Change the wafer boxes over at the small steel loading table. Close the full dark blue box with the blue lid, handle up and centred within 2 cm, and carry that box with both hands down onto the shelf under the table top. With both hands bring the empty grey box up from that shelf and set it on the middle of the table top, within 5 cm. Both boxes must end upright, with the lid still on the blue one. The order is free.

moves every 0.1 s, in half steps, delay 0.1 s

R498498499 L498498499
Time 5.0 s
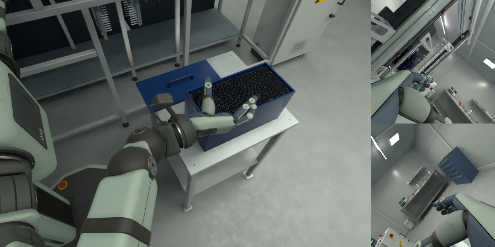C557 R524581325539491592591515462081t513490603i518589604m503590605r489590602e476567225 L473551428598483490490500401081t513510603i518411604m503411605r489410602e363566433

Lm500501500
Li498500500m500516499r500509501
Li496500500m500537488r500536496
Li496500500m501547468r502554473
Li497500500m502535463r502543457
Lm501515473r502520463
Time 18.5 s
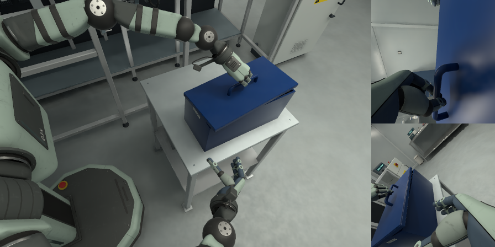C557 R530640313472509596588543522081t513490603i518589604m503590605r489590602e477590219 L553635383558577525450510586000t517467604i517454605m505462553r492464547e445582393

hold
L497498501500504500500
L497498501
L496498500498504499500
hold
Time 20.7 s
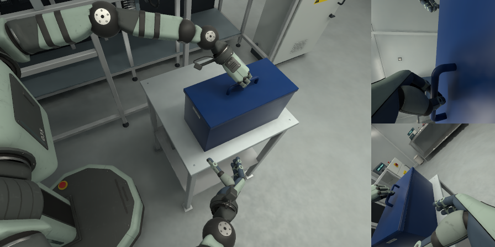C557 R530640313472509596588543522081t513490603i518589604m503590605r489590602e477590219 L553638383560578520457510590000t517465604i517456605m505462553r492464547e446587392

L496506500
L496504500
L496504500
hold
hold
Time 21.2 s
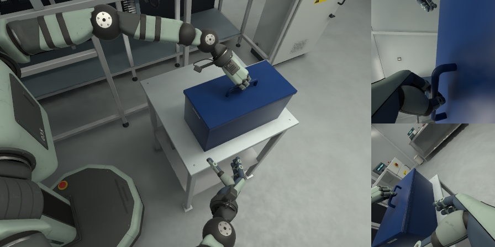C557 R530640313472509596588543522081t513490603i518589604m503590605r489590602e477590219 L553640384560578520457510590000t517465603i517456605m505462553r492464547e446589391

hold
Lt499489495
L493496500
Lt499489496
L493494500
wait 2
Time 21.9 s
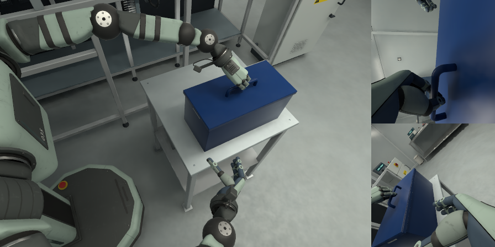C557 R530640313472509596588543522081t513490603i518589604m503590605r489590602e477590219 L553640384560578520457510590000t517465604i517456605m505462553r492464547e446589392

hold
L496500500
L497502498
hold
L494500499
hold
Lt498489495
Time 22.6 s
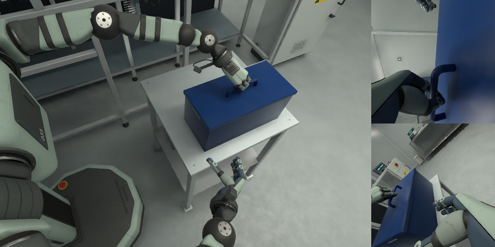C557 R530640313472509596588543522081t513490603i518589604m503590605r489590602e478590219 L553640383560578520457510589000t516464604i516456605m505462553r492464547e446589391

L496500500t499492497i500509496
Lt500497499i500503499
L496498500t501500500i500499500
Lt501501500
Li500499500
Lt499504500i499497500m500501503r500501502
Lt498508500i498492500m500501506r500502505
Lt497512501i497489501m500502506r500502506
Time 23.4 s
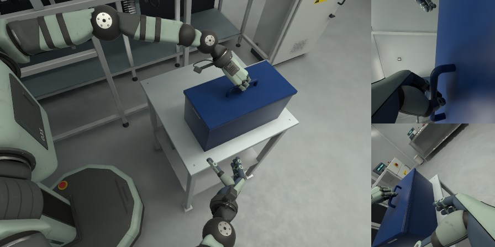C557 R530640313472509596588543522081t513490603i518589604m503590605r489590602e478590219 L553641383560578520457510590000t516467604i516454605m505462553r492464547e446590391

Lt498513501i498487501m500500505r500501505
Lt498510500i498491500m500500504r500500504
hold
hold
Lt500501500
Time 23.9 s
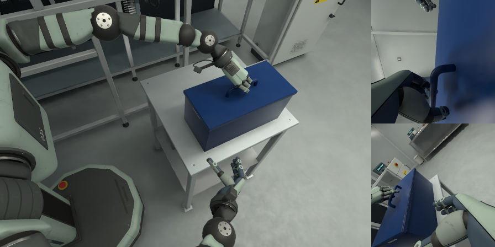C557 R530640313472509596588543522081t513490603i518589604m503590605r489590602e478590219 L553641383560578520457510590018t513482604i513439605m505463561r492466555e446590391

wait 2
L495496501
hold
L495494501
L496494500
L496492500
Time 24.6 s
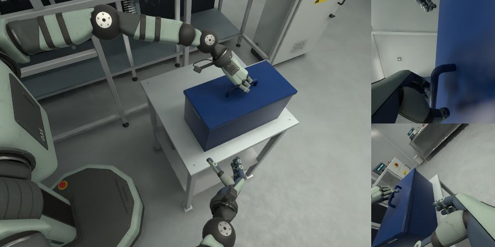C557 R530640313472509596588543522081t513490603i518589604m503590605r489590602e478590219 L553640383560578520457510590020t513483604i513439605m505463562r492466555e446589391

L494492499
hold
hold
hold
R497494501 L497494501
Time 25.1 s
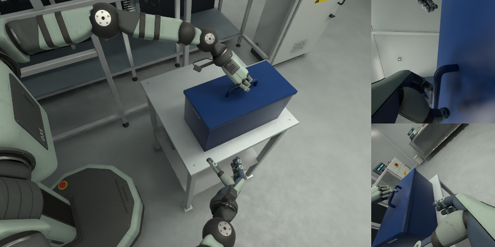C557 R530640313472509596588543522081t513490603i518589604m503590605r489590602e478590219 L553639383560578520457510590020t513483604i513439605m506463562r492466555e446588392

R497484501e502488504 L496484500e503496499
R497470501e504472505 L496470500e501478498
R496456500e506458506 L495456501e502464497
R496448500e502452504 L494448499e503456495
R497440501e500450500 L494440499e502452497
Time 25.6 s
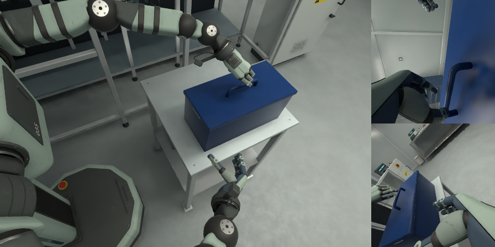C557 R530633313472509596588543522081t513490603i518589604m503590605r489590602e477584218 L553632383560578520457510590020t513483604i513439605m506463562r492466555e446583392

R497442501e502450501 L495442501e502454497
R497448501e502452504 L495448501e503458495
R497458501e504458505 L496458500e503466495
R497456501e504458505 L496458500e503466495
R497456501e504456505 L495458501e503464495
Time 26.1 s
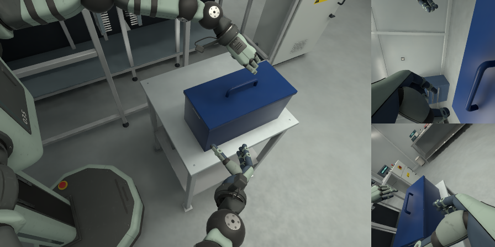C557 R530619313472509596588543522081t513490603i518589604m503590605r489590602e477572218 L553618383560578520457510590020t513483604i513439605m505463562r492466555e446570392

R497456501e504458505 L496456500e503464495
R497458501e506458506 L496458500e503466495
R496464500e509458508 L495464501e503470495
R496478500e508470510 L496476500e500482496
R497492501 Le504500493
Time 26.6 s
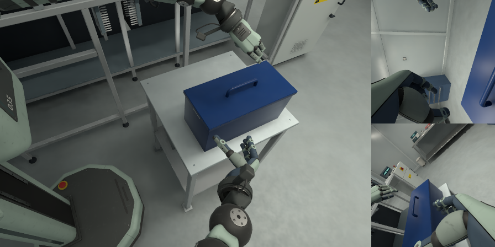C557 R530609313472509596588543522081t513490603i518589604m503590605r489590602e477560218 L553608383560578520457510590020t513483604i513439605m506463562r492466555e446558392

hold
hold
hold
hold
Lt502499500i500498500m500500501
Lt519490499i500487500m499500510r500501504
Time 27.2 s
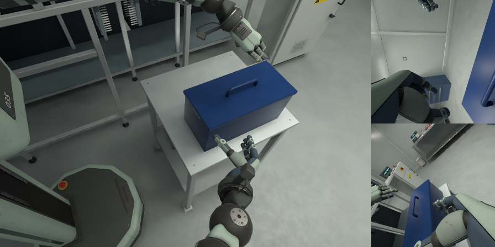C557 R530609313472509596588543522081t513490603i518589604m503590605r489590602e478559219 L553608383560578520457510590020t513483604i513439605m506463562r492466555e446558392

Lt538473491i503463493m498483534r499497522
Lt541456477i506454484m498442540r496467544
Lt523447465i507459479m499414515r494423530
Lt497453465i507477484m500429492r495420505
Lt488472479
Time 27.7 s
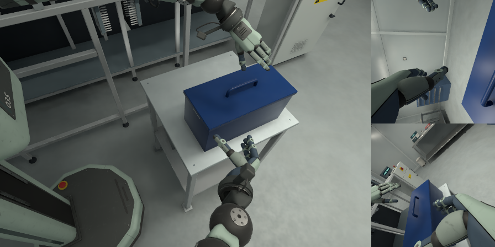C557 R530609313472509596588543522081t513490603i518589604m503590605r489590602e478559219 L553608383560578520457510590030t561433577i519387589m503394603r487415602e446558392

Lt492489491i503495495m500491493
Lt494496498m500494494r500492493
Rt502501500i500501500 Lr500495495
Rt523515502i501505498m500505499r500502500
Rt545540494i502519490m500516497r499509497
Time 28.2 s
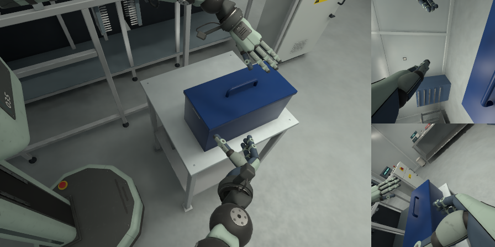C557 R530609313472509596588543522081t514491604i518589604m503590605r489590602e478559219 L553608383560578520457510590025t547413563i523380582m503372587r486379583e446558392

Rt547564477i504527482m500525492r498520490
Rt521575462i504523482m500530484r497522486 Lt500499499
Rt491562465m500519488r497520485
hold
Ri500503496m501506494r499507493
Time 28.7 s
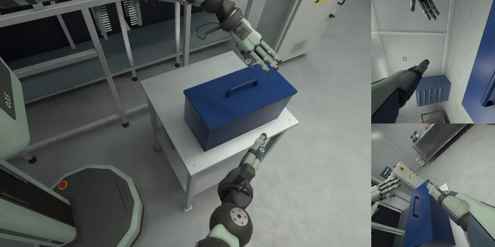C557 R530609313472509596588543522030t559579566i522618585m503624591r486617587e478559219 L553608383560578520457510590025t547413562i523380582m503371586r486378582e446558392

Rt492505498 Lt501500500
R498500503m500503496 L492500502495496501500
R501506510501500503500i500501499 L484502507481486508500
R505514519500500504500 L476502513466478514500
R505520526498500503500 L471504518455470520500t499500500
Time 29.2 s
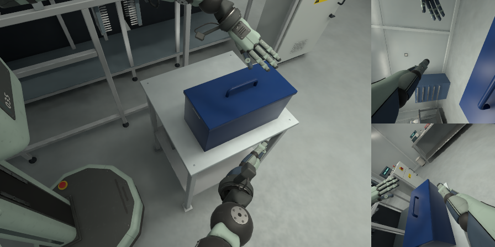C557 R531610314472508596587544522025t547587563i522620581m504628586r486621582e479558220 L552609384555582517450516585025t548413562i523380582m503371586r486378582e445557393

R506522529498500503500 L468506518452466522500
R506522529498500503500 L469508517449466523500
R507522527498500503500 L469508517449468523500
R507522527498500503500 L468512518451466524500t498499500
R507522527500500504500 L468514518452466522500
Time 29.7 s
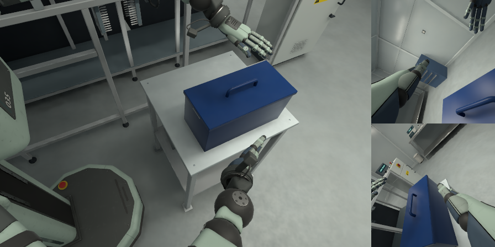C557 R533617322471509595585547522025t547587563i522621581m503628585r486621582e486559228 L544611388535593490423535553025t547413562i523380582m503371586r486378582e440558404

R507522527498502503500 L466516517450466521500t501500500
R507522527498502503500 L467520520449466523500t501500500
R506520529498500503500 L467520520449468523500
R508522530497500505500 L468524518450466521500
R509522528 L466526517450466521500t501501500
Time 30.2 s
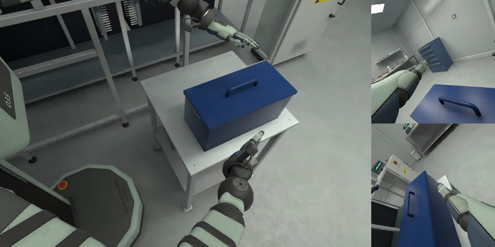C557 R536623329471509595583551521025t547587563i522621581m503628585r486621582e491562237 L536616391524587456405531509025t547413562i523380582m503371586r486378582e433564414

R507522527500500504500 L466528517449468523500
R507522527500500504500 L466528517449468523500t499500500
R507522527498502503500 L467530516450466521500t499500500
R506522529498502503500 L466534514450466521500
R506522529498500503500 L468536511448466520500
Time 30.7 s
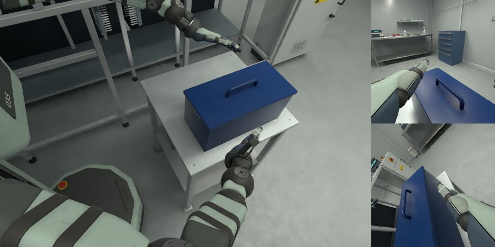C557 R539630337471509595581555520025t547587563i522621581m503628585r486621582e494567246 L528624395527564428405505469025t547413562i523380582m503371586r486378582e424573422

R507522527498500503500 L473536510448466520500
R507522527498500503500 L475538506448466520500
R509522528500502504500 L478538501448468520500
R509522528500502504500 L482540499449468519500e478554494
R507522527498500503500 L484540495449466519500e480554490
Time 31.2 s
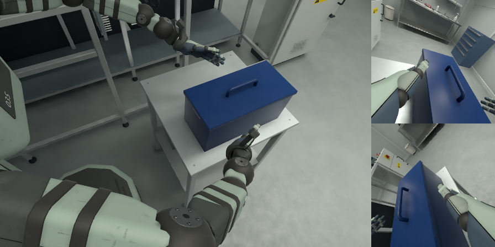C557 R541636345471508595579559519025t547587563i522621581m503628585r486621582e496572255 L522633396543532415421467448025t546413562i523380582m503371586r486378582e415585425

R505518526498500503500 L487538495453468516500e484546488
R504514521498500503500 L489528496461474514500e488536488
R502512513 L491520495473482510500
R500504507 L495510497488492504500
hold
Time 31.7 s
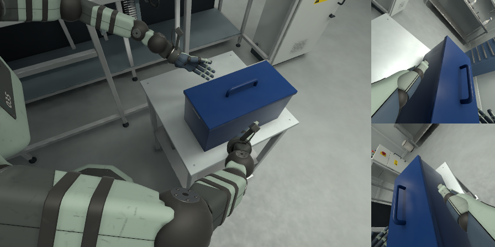C557 R543641350470509595577561518025t547587563i522621581m503628585r486621582e497577262 L520641395559510420440439448025t546413562i523380582m503371586r486378582e410596423

R498498499 L498498499500500500500
hold
R500502504 L505500496
R504510521 L520510491
R509520540500502500500 L536520482
R511528551 L548528478498500499500
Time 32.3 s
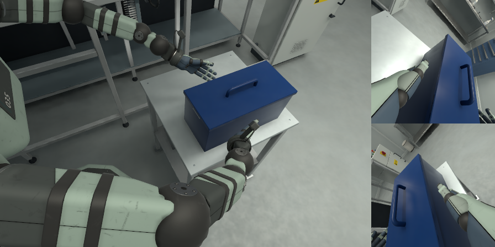C557 R544643353470509595577561518025t547587563i522621581m503628585r486621582e497579265 L523643394560510420440439448025t546413562i523380582m503371586r486378582e412597421

R509528552 L548526478
R505518543 L536520479
R498508531 L523510481
R488500528501500498500r500499501 L515502479
R482496531m500499502r500499502 L510498476m500501500
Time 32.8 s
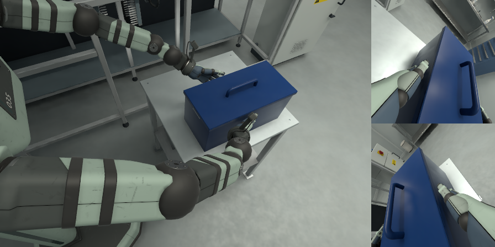C557 R547649363473510596577561516026t547587563i522621580m503631582r486623580e494588277 L533649389560509420440439448026t546413562i523380582m503370584r485378581e424599410

R478496536r499499502 L511496469m500502502r500501501
R475498541m501497504 L514498464r500502503
R473498545 L517498459m501503504r499503504
R467496548m501494508 L516496454t502501501i499504505r499504505
R465496551i500495506m500493510r499494508 L516496446m500506507r499505507
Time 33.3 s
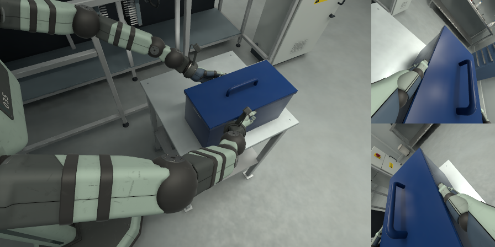C557 R546649366478514597580560510030t547588560i523625575m504635577r485628574e494587280 L536649387564513424444440443029t547412560i523376576m504366578r486373576e426599407

R462496552i500494508m500491512r499493509 L517496445t501501503m500507509r499505507
R463494550i500493509m500490513r499491511 Lm500508510r498506508
R462494547i500492511m500489515r498490512 Lt499502505i498506508m500509512r498509511
Rt499498505i499491512m500488515r498488514 Lt499503506i498507509r498510512
Rt499497506i499490512m499486517r498487516 Li498508509m499510513
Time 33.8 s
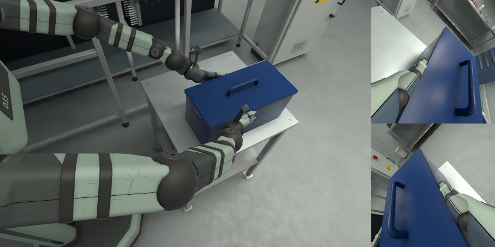C557 R546649368481515597580559506029t547589558i523626574m504636576r486628573e494586281 L537649386566515427447441440028t547411559i523375576m504365578r486373575e427600406

Ri499490512m499484518r498486516 Lt499503506i498509510m499511513r499511513
R459492550t498497506i499490512r498486516 L510494443i498509510m500511513r499512514
R458492552t498497506i499487514m499484517r498485516 Lt498502505i499508509m500512514r499513514
R457492553t498497507i499488513m499483517r498485516 L510494441t498502505m500512514
R456492555t497497507i499487513m499483517 Lt499503505i499509509m500513515r499514514
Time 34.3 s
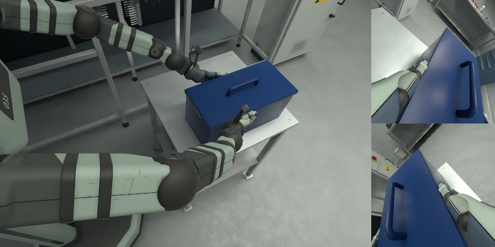C557 R547650367482517597581559505028t548588561i523623578m504633580r486625577e495585280 L537649387567516428448441439028t547412561i523377578m504367580r485375577e427599406

Ri499487513m499483517r498485515 L511492439t500503505i498509510m500514516
Ri499487513r498484515 Lt499503505i498509510m500517517r499514513
Rt496497506i499486513m500483517 Lt498503506i498509510
Ri499486513m500482517r498483515 L510492436484526492500i498510510m500517516r499515515
Ri499486513m500481518r499483515 Li498510511m500517516r499515514
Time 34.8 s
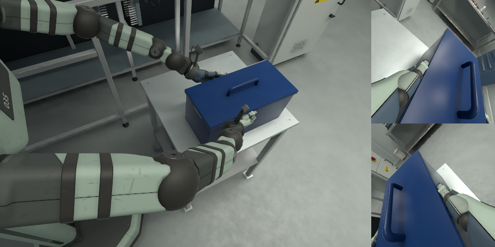C557 R547650367483517597581558504027t547587563i522621580m503631583r485623580e495585280 L537650387567516428448441438027t547413563i523379580m503369583r485377579e427599407

Rm500481517r499483515 Lm500517516r499515514
R449486558t497499505m500480517 L509488433t497502504i498510510
R449474558t495500504r499483515e483518532 L510476432i498511510m500517516e526490460
R448458560t496499504i499487512m500480517e482502534 L510460432e527474458
R446440559t498499503m501480517r500483515e483488532 L510442432t497501504i500510510m501518516r500515514e527460463
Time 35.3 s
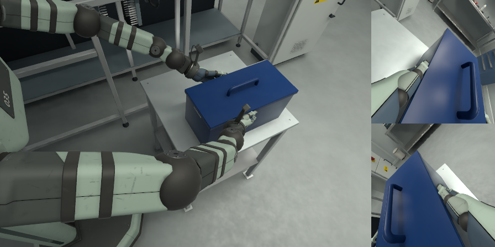C557 R548649367483518597581559503026t546587563i521620581m502630584r483622581e495584280 L537649388567517428449440438026t545413563i521379581m502369583r483377580e426598407

R446426559t499499503e486482531 L507426430t500502504i501510510m503518516r502515514e527456467
R451420555t500497504m504479518e484484535 L505420426m504519517e530456462
R454430554t500497504i505486513m507479519r505483515e482500538 L506436424m504520518e532470458
R454452554t502497504i506486513m508478519r506483515 Li503511511m505521519r504517516
Rt503497504i507486513m509478519r507483515 Lr504517517
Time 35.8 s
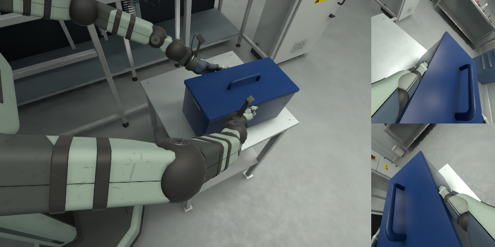C557 R546642367481517597578562504025t542588563i517621581m498630584r480622581e495574280 L537641388566517427449439439026t543412563i519378580m500368582r482376578e426589407

Rt504496504i507486513 Lt502503503i504512511m506522519r505517517
Ri506486513m507478519 Lm506523520r505518517
Rt504496504i506486513m507477519r506482515 L507462425t503503503i504513512m507523520r506519518
Rt505496503i506486513m508477519r506482516 Lt504503502i504513512m507524520r506521519
Rt506496503i507485513m508476519r507482516 Li504513512m507525520
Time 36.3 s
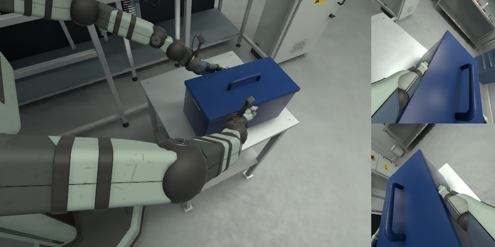C557 R547642367481518597578562504026t544588564i520621581m501630584r483622581e495574279 L537642389566518427449439439026t545413563i521379580m502369582r484376579e426589407

R456462558m508476519 Lt504503502m506525521
Rt505496502m507475519r506482515 Lt502502502
Ri505486512r505483514 Li502513512m504526521r503521518
Rm506475519 Lm504527521r503522519
Rt504498501r504483514
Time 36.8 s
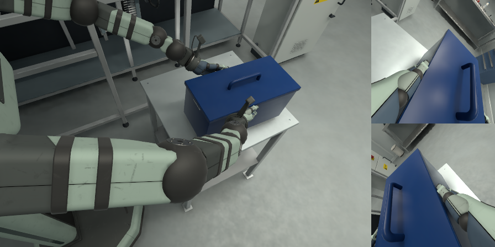C557 R547642367481518597578562504027t547586564i523620582m504629585r486622582e495574280 L537642389566518427450439439027t547413563i523379581m504369583r486376579e426589407

Rt503498501 Li501513512m504528522
Rt502499501 Lr503523519
Rt500499501i503486512m505475520r503483514 Lt501501501m504528522
Rt499500501 Lm503529522r502523519
R448460555t502499500m504474520 L502464422
R433460546t504499500r503482515 L487462416i500512512
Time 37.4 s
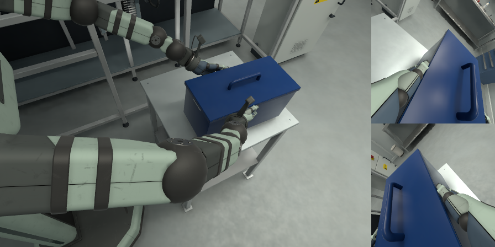C557 R547642367481518597578562504027t548586564i523621581m504630584r486622581e495574280 L537642389566518427450439439026t547413563i523380581m504370584r486377580e426589407

R413460537522476499500t503499500i503486513 L468462409m503530522r502523519
R398460530t499500500m504473521r502482515 L451462403485522482500t501500500r503524519
R390460525523476500500t500499500i502485513m504472521 L440464401t501500500i501512511
R387462521523474500500t500499501i503485513 L435466398485524482500i501511510m504530522
R385462520t501499501 L433466397485524482500e462524505
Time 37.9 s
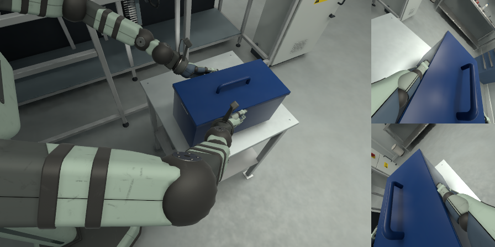C557 R534642362481518596579561504027t548586562i522621581m503630584r485622582e497569270 L525641383567518428450440438026t547413563i522380582m503370585r485377581e415591416

R384462519523476500500t502499500m506471521 L430466398485522482500t501500499m505531522r503524519
R384462519t501499500 L432466399i502511510
R383464516523476500500i504484514 L431466401t500500499
R385464517t499500501 L429468400483524481500
R388466517525474501500t498501501m506470522r504483515e492526490 L433468402t500500501i502511509e467526492
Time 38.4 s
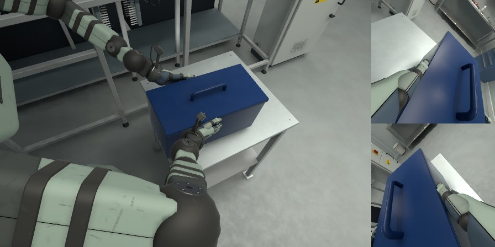C557 R512641353480519596580560505027t548586562i522621580m503630584r485622582e496567260 L503641374568519429450441436025t547413562i522380582m503370585r485377581e399594422

R394466518t497501501 L438468405483522481500t501501501r504524519
R402464523t496501501 L448466408
R420464529t495501501m506469522 L466468417t499500501i502512510
R446466540i504483515 L489470428i502511510m506531522
R462468547i505483515m507469522r505483514
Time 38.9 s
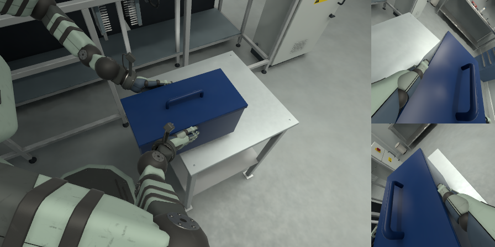C557 R495641345480518596581559506026t546587563i522621580m503630584r484622582e494570252 L485640366569519430450442435025t547413562i522380582m503370584r485377581e387597424

hold
Rt498500501i505482515 Lt499501501
R466466549523476500500r505482515 Lr504524519
hold
Rt498500501 Lt499500501
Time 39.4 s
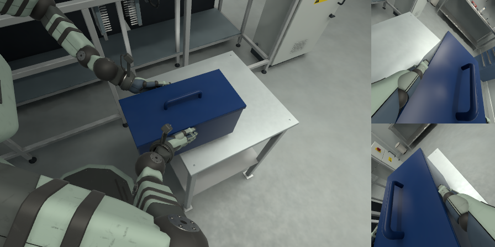C557 R494641345479518596581559506026t544588563i522621580m503630584r485622582e494570252 L485641366569519430450442436025t547413562i523380581m503370584r485377580e387597424

Ri505481515m508469522 Li501511511
Rr506482515
Rt498501500i505481516 Lt498500501m506531522
Ri505481516
Rt498501500 Lt498500501
Rt498500500 Lt498500501i501511510
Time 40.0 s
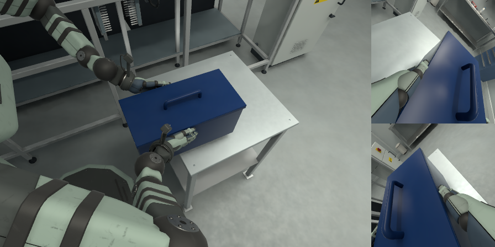C557 R494641345480518596581559506025t542588563i523621580m504630584r486622582e494570252 L485641366569519430450442436025t546413562i523380582m503370584r485377580e387597423

Ri504480516
hold
R452468541r504482515 L496468432t498500501
R431468529522476502500i504480517 L471468427484522484500
R409470516521476501500 L448472420485520482500t497500501m506531522
R395472507t501500500m506469522 L433472418487518483500r504524518
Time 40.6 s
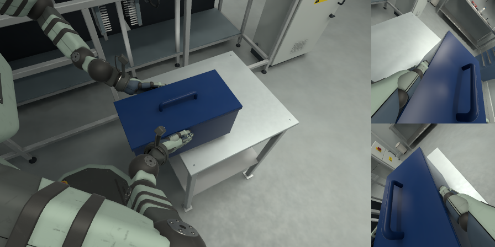C557 R489641343479518596581559506024t540589563i523621581m504630584r486622582e493571251 L480641363569519430450443435025t545413563i523380582m504370585r485377581e385597424

R387474502521478501500t503500500i503480516 L426474414t497499500e465524481
R385474501521478501500t504500500i503481515r503483514 L425474415r504524518e461524479
R387474502t504499500 L425476415485518482500
R387476502522476499500t503499500i503481515r503484513 L425474415t498499500i501510509
R385476501t502499500m505471521 L423476414487518483500t499499500i500510509
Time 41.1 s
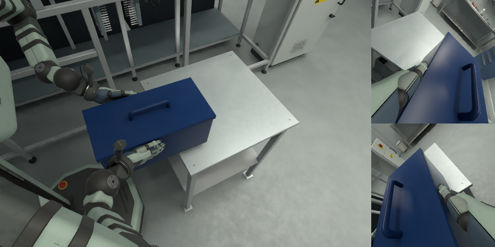C557 R467641333479519596581558506024t545588563i523620582m504629586r486620583e488581245 L457641354570519431451443434024t542412563i523380582m504371585r485378581e371602420

R385476501r503485513 L425476415t503500500
R382478502521478501500i503482514r503485512 L426476414487518483500i500509509e460518469
R382476502i503482514r503486512e454552487 L427476415487516483500
R388480505522476502500e446542473 L431480417t502501500
R397488508e451536480 L439486419484518484500t502501500r505524519
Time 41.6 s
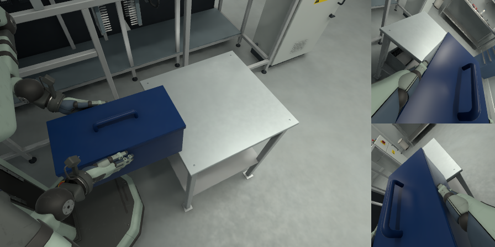C557 R444642323477520595582557507025t546587563i522620582m503629585r485620583e475596239 L434642344571520432451444433024t544412562i523380582m503371585r485378581e356606412

R421508518t499500500r504486512e473530507 L465508430t504501500r505525519
R451532531r504487512 L496534444
R471548541t501500500r504487511 L514548453483518485500
R476552544t501500500m507470521 L520550454t502501500i500509509
R476550544t499500500r504487511 L517548452t501500500r504526520
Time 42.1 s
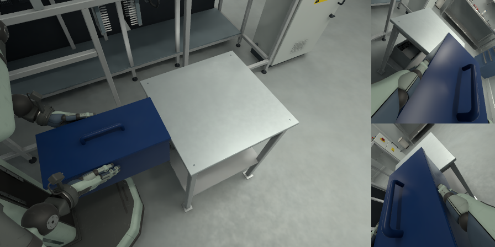C557 R435654319477519595582557508025t546587562i522620581m503630585r485621583e464604236 L425653340571519433451444433025t548413562i523380582m504370585r485377580e351608406

R473546542520480502500t501500500 L515546451t499500500
R472538544t501500500i504482515 L515538451i500509508r504527520
R472526544 L518524450
R473506545 L520506451t495498501r505527520e520514486
R473490545521480503500t501499500 Lt497499501
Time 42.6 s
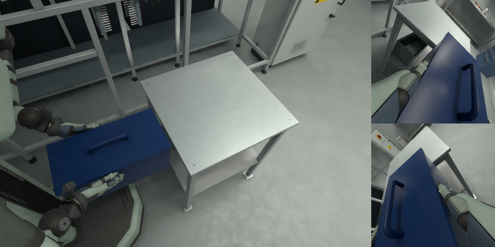C557 R435669319477520595582557508025t547588562i522621581m503630584r485621582e460609241 L424669340571519432451444433026t548413562i522380581m503370585r485378581e354612402

Rm507469522r504487511 L518480450483518485500
Rt500500501 L516478449t501500500i501509509m507531521
Rr504488511
Rr504487512 Lt501501500
Lt501501500
